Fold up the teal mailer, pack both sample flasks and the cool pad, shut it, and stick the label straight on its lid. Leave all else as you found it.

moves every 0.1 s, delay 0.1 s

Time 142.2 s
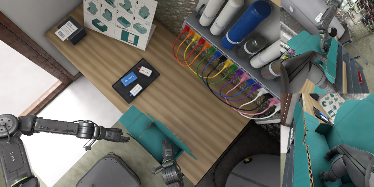C578 R527763231503600505501495600038t510514604i520564605m506564605r492534555l482533550e546708135 L465746244525597498405525518081t512510603i520414605m506410605r492467556l482467550e363686254

L497551503
Rt505500502 L501547504
L502538503
Rt505500501 L506524508500500500500
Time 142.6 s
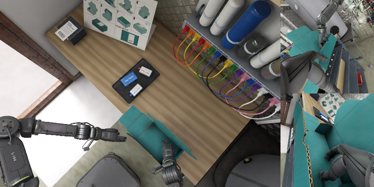C578 R527763231504600504501496600038t511514604i520564605m506564605r492534555l482533550e546708135 L462759244529596496405529512081t512510603i520414605m506410605r492467556l482467550e363689253

R501514498 L511513517e520497513
Rt505500501 L517505527e525490515
Rt506500501e498505497 L523501532e526495514
L528499531
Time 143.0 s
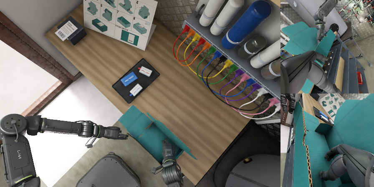C578 R527763231504600504501496600038t511514605i520564605m506564605r492534555l482533550e546708135 L465765248529596496405530512081t512510603i520414605m506410605r492467556l482467550e368691256

L532497522500499503500
Rt506500501 L534495512500497506500
Rt507500501 L534492501501493510500m499499500
L532489494501488512500
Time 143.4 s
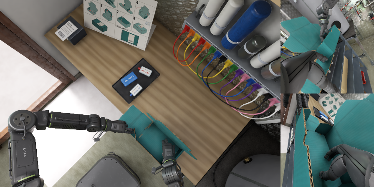C578 R527763231504600504501496600038t511514605i520564605m506564605r492534555l482533550e546707135 L473765255527596496404527511081t512510603i520413605m506411606r492467556l482467550e377690260

L530488488502483511500m499498499
Rt507500500 L528488484502480507500
L525490480502479502500i500496498
Rt508500500 L522493476501480497500i500495498m500501500
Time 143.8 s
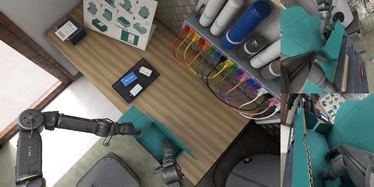C578 R527763231504600504501496600038t512514605i520564605m506564605r492534555l482533550e546707135 L482762252515599500401515499081t512510603i520415606m505410605r492467556l482467550e384696261

L518495474501482495500i501494498
Rt508501501 L514496473501484494500i501493497
L509497479501488495500
Rt508501502 L505499486i501495498
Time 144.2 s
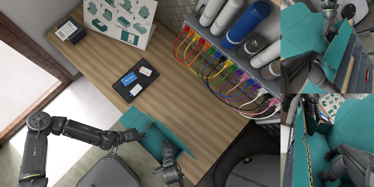C578 R527764231504600504501496600038t512514604i520564605m506564605r492534555l482533550e546707135 L488760245517598504404518479081t512510603i519412605m505410605r492467556l482467550e387704258

L502500493501497498500
Li502496498
Li502498499
L501500500500500500500i501499500
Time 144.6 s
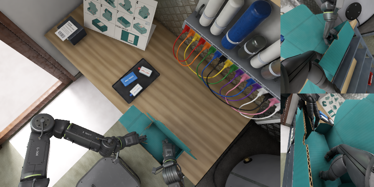C578 R527763231503600504501496600038t512514605i520564605m506564605r492534555l482533550e546707135 L489760241520598506406521473081t512510603i520408603m505411605r492467556l482467550e388708257

hold
Li501500500
Li500501500
Rt508500501 L500501500
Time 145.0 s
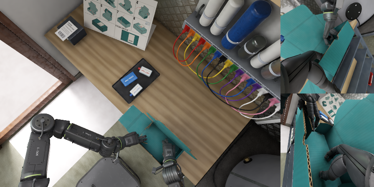C578 R527763231503600504501496600038t512514605i520564605m506564605r492534555l482533550e546707135 L489760241520598506406521473081t512510603i521408603m505411605r492467556l482467550e388708257

Li500501500
Li500501501
hold
Li500502501
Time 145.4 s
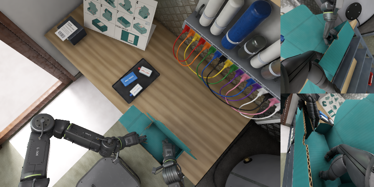C578 R527763231503600504501496600038t512514605i520564605m506564605r492534555l482533550e546707135 L489760241521598506406521473081t512510603i520409603m505411605r492467556l482467550e388708257

hold
Li500503501
hold
hold
Rt508500500
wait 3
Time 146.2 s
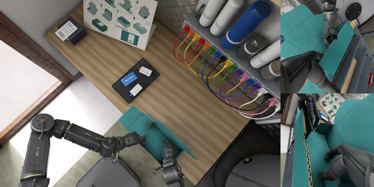C578 R528763231503600504501496600038t513514604i520564605m506564605r492534555l482533550e546707135 L489760241520598506406521473081t512510603i520411604m505411605r492467556l482467550e388708257

Rt508500501
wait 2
Li500500499
Li500501500
Rt508500502 Li500501500
Li500502501
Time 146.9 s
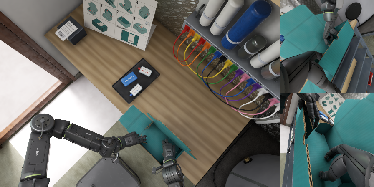C578 R528763231503600504501496600038t513514604i520564605m506564605r492534555l482533550e546707135 L489760241520598506406521473081t512510603i520412604m505411605r492467556l482467550e388708257

Li500504501
Li500505501
Li500505501
Li500504501
Li500504501
hold
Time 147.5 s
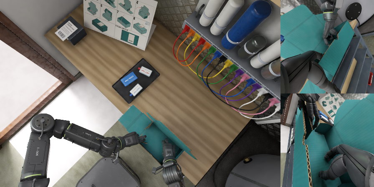C578 R528763231503600504501496600038t513514605i520564605m506564605r492534555l482533550e546707135 L489760241520598506406521473081t512510603i519418605m505411605r492467556l482467550e388708257

Rt508499500 Li500504501
hold
Li500503501
hold
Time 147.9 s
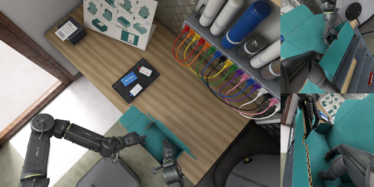C578 R528763231503600504501496600038t513514604i520564605m506564605r492534555l482533550e546707135 L489760241520598506406521473081t512510603i519421606m505411605r492467556l482467550e388708257

Li500503501
Lt500498501i500501501m500501501
L501500499t500489501i500497499m500507500
L502500498500499500500t500484501i501494498m500512500
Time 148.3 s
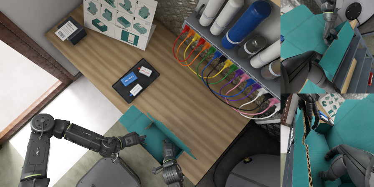C578 R528763231503600504501496600038t513514604i520564605m506564605r492534555l482533550e546707135 L489760241520598506406521473081t512509604i519420607m505411605r492467556l482467550e388708257

L503499497500498499500i501494498m500512500
L504499497500497499500t500489500m500512500
L504499496501497499500t500488500m500512500
Rt508500501 L504499496501497499500t500487500m500512500e506503500
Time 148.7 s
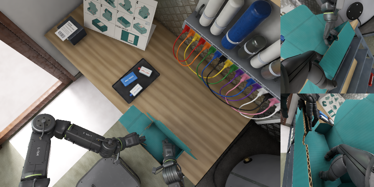C578 R528763231503600504501496600038t513514604i520564605m506564605r492534555l482533550e546707135 L490759240521598507407522471057t512492604i520417606m505427605r492467556l482467550e389709257

L504499496t500488500m500512500
L505499496t500490500m500512500
Rt509500501 L505499497t500502500m500501500
L505499497t501500499i500499500m500498499r500500499l500500499
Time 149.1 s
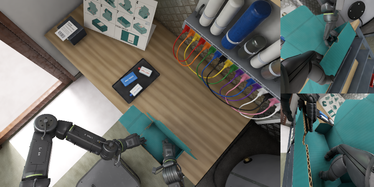C578 R528763231503600504501496600038t513514604i520564605m506564605r492534555l482533550e546707135 L491759239521597508408523469036t512478605i520417606m505442605r492467556l482467550e391710257

Rt509501501 L505499497t501494498i500503501m500500499r500500497l501500498
L505499497t501486496i500506501m500505498
L504499497r500500497l501500498
L503498498t501490497i500507500m500506498l501500498
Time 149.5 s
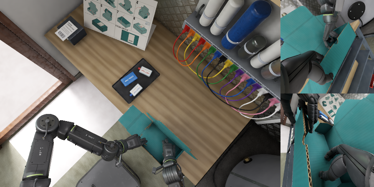C578 R528763231504600504501496600038t513514604i520564605m506564605r492534555l482533550e546707135 L492759238521597508408523469026t513471602i519421607m505443604r492467553l482467549e392710257

L503498499i500505500m500505499r500500497l501500498
Li500504500l500500498
Rt509502501 L503497499t500494498i500503499m500503500l500500498
L503497500t500493498r500500497l500500498
L503496500t500492498i500502499m500502500
